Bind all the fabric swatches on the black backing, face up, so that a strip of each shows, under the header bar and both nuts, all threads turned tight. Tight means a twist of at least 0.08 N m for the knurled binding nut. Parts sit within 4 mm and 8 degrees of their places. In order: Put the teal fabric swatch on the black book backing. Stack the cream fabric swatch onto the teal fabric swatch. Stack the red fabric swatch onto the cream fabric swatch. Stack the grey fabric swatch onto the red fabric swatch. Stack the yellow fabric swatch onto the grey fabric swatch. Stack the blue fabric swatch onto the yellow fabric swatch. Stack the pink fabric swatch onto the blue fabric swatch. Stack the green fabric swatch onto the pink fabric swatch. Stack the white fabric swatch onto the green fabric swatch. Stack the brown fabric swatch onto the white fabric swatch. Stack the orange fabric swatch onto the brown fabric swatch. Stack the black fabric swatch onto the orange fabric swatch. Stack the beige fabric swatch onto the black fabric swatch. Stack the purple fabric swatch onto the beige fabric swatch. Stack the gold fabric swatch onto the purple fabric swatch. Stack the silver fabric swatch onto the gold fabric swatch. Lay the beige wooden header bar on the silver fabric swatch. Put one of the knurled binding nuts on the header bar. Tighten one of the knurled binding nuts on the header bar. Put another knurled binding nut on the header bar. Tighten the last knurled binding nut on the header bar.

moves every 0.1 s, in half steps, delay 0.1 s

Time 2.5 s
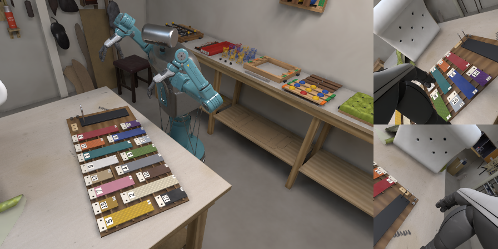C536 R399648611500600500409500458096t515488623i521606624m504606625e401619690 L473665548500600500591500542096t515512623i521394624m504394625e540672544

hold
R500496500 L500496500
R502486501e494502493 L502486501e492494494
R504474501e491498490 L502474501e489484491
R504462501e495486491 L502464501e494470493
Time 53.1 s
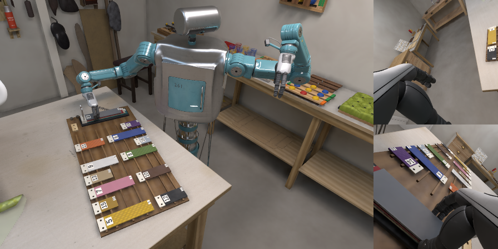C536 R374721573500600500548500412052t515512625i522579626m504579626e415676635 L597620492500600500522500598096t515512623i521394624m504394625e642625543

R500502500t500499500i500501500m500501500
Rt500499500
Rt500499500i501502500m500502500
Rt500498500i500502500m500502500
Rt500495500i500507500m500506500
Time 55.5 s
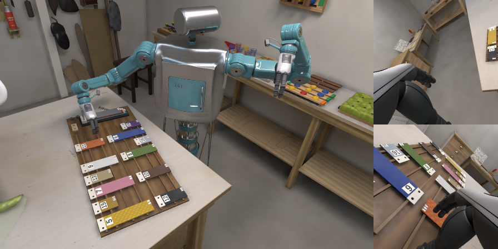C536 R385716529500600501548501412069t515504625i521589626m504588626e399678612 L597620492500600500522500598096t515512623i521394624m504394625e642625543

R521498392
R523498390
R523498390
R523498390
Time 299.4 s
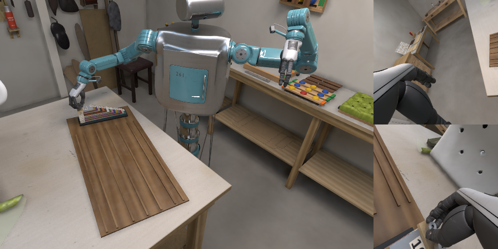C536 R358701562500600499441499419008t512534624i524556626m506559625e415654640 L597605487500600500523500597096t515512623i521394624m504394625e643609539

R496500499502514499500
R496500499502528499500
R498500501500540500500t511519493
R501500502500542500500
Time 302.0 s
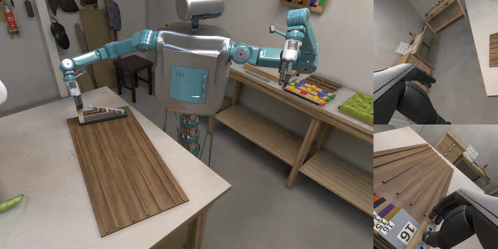C536 R358700562500600500560499420025t515527625i524568625m506567625e393641624 L597605487500600500523500597096t515512623i521394624m504394625e643609539

R500510500501474502500
hold
hold
hold
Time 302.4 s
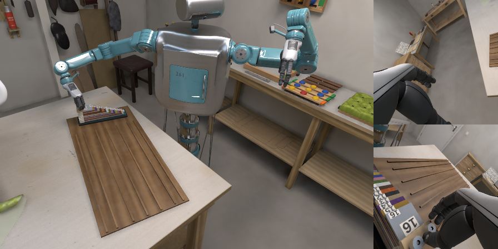C536 R358701562500600500569500428025t515527625i524568625m506567625e391640622 L597605487500600500523500597096t515512623i521394624m504394625e643609539

R496502501500502500500t500503500i500498500m500498500
R494502502500506500500t500505500i500495500m500495500
R496502501500508500500t500505500m500495500
R499500502500508500500t500505500i500495500m500495500
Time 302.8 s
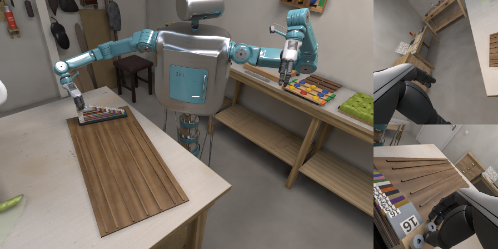C536 R357701562500600500566500425018t515530625i524564625m506563625e391641622 L597605487500600500523500597096t515512623i521394624m504394625e643609539

R500500500500506500500t500499500i500495500m500495500
R502500499500506500500t500499500i500495500m500495500
R502500499500508500500i500495500m500499500
R500500500500510500500i500495500
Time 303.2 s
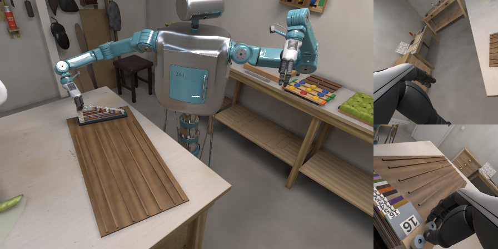C536 R357701562500600500563500423014t515530625i524559626m506559626e392641623 L597605487500600500523500597096t515512623i521394624m504394625e643609539

R498500501500516500500
R498500501500526500500t501508498i499497499m500496499
R500502500500540500500t501513496i498495497m500493497
R500500500500548500500t501516495i498493497m500492497
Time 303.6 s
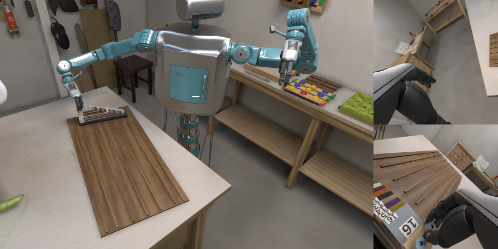C536 R357701562500600500551500414011t515532624i525557626m506559625e396643627 L597605486500600500523500597096t515512623i521394624m504394625e643609539

R500500500500540500500t501512497i498494498m500494498
R500500500500526500500t503511497e514500519
Rm499494497
R498500501t505513496m499493496
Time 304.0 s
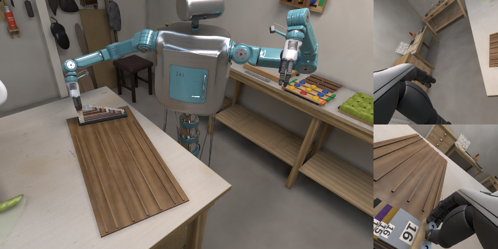C536 R357701563500600500527500404009t512533624i524556625m507559626e399644632 L597605487500600500523500597096t515512623i521394624m504394625e643609539

Rt505515495i499494497m499492496
Rt506516495i498493497m499491496
R498500499498502501500
R498498499500508500500
R498498499500514500500
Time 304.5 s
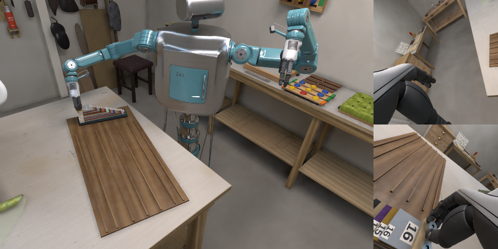C536 R357701563500600500526500404009t513533624i524556625m506558625e400644632 L597605487500600500523500597096t515512623i521394624m504394625e643609539

R498500499500528500500
R498500499500540500500
R498498499500542500500
R498498499498536501500t509516495
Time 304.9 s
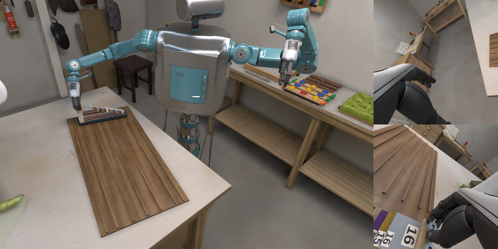C536 R357701562500600500505500400009t511534624i524556625m506559625e403645636 L597605487500600500523500597096t515512623i521394624m504394625e643609539

R498500501498522501500
hold
hold
Rm500488495
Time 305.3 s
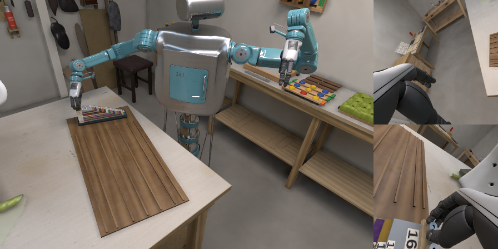C536 R357701562500600499492499400008t516534624i523554625m506560626e405646637 L597605487500600500523500597096t515512623i521394624m504394625e643609539

Rt502511496i499496498m500491496
R498498501500502500500t500504499i500499500m500497499
R498498501502504499500t499499500i500501500m500501500
R498500501502504499500t499498500i500501500m500501500
R498496499501504502500t499498500i500502500m500501500
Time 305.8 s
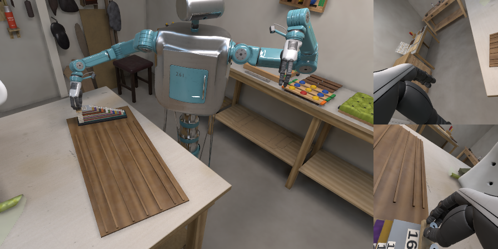C536 R357701563501600500490500400010t517533624i524556625m506561626e405646638 L597605487500600500523500597096t515512623i521394624m504394625e643609539

R498480501t499498500i499502500m500502500
R501460502500500500500t499495500i500507500m500506500e501496504
R509438504t499489500i500513499m500510499e505500505
R519424509t499485500i500518500m500514499e515508508
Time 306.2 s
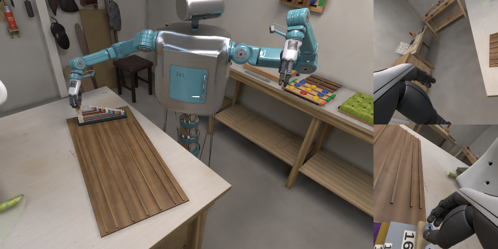C536 R357695563500600500489500401019t516529624i524561625m506565626e406645639 L597605487500600500523500597096t515512623i521394624m504394625e643609539

R542424523t499482500i500519500m500516499e533514520
R564434534t500482500i500519501m500517500e549524526
R574442539t500482500i500518500m500517500e557526525
R571450538t500483500i500514500m500517500e553516527
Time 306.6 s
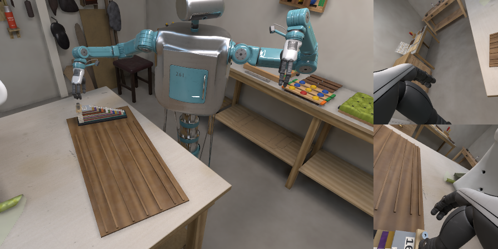C536 R367680568499600500489500401063t515508624i524586626m506585625e415650643 L597605487500600500523500597096t515512623i521394624m504394625e643609539

R556462528t500485499i500517499m500518500e540504522
R538476518t500489499e526508509
R519488509i500507499e513510501
hold
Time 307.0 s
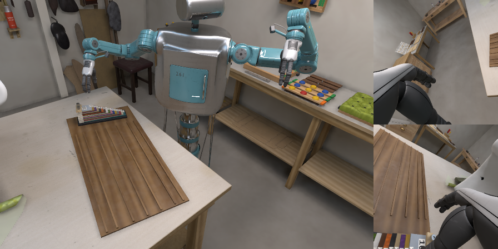C536 R377672574499600500489500401096t515489623i524605624m506605625e422651646 L597605487500600500523500597096t515512623i521394624m504394625e643609539

Rt500499500
hold
R500500500
hold
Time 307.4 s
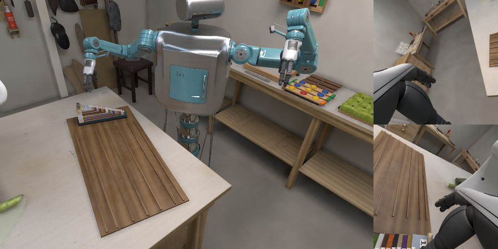C536 R378672574500600500489500401096t515488623i524606624m506606625e422651646 L597605487500600500523500597096t515512623i521394624m504394625e643609539

hold
hold
hold
hold
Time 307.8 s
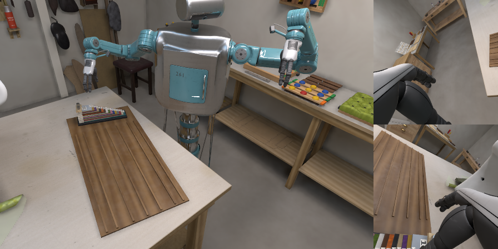C536 R378672574500600500489500401096t515488623i524606624m506606625e422651646 L597605487500600500523500597096t515512623i521394624m504394625e643609539

hold
hold
hold
hold
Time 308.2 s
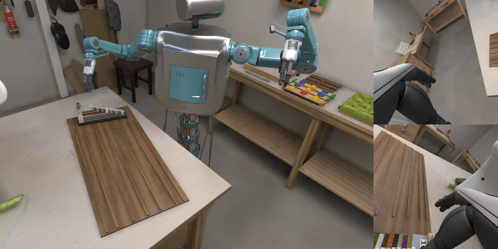C536 R378672574500600500489500401096t515488623i524606624m506606625e422651646 L597605487500600500523500597096t515512623i521394624m504394625e643609539

done
